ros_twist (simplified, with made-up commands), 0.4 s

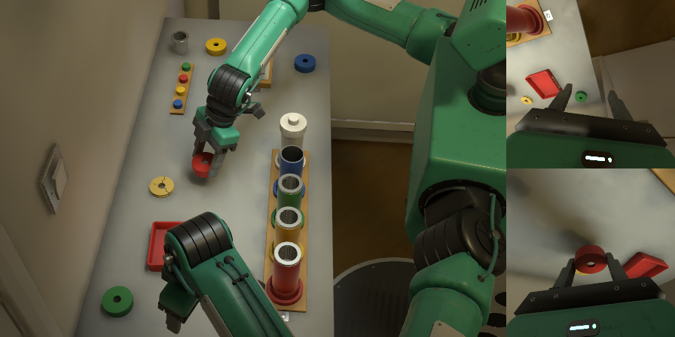R 582 -20 66, 23 25 -94, -74 68 0, 59. L 475 399 210, 17 -4 -99, 25 97 0, 71. Camera 267 815 1085, 15 -63 -76, -97 -24 1

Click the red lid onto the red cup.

right_twist: {linear: {x: -0.129, y: 0.136, z: 0.136}, angular: {x: -0.10, y: 0.08, z: 0.08}}
right_gripper: {position: 0.049}
left_twist: {linear: {x: 0.000, y: 0.000, z: 0.000}, angular: {x: 0.00, y: 0.00, z: 0.00}}
left_gripper: {position: 0.071}
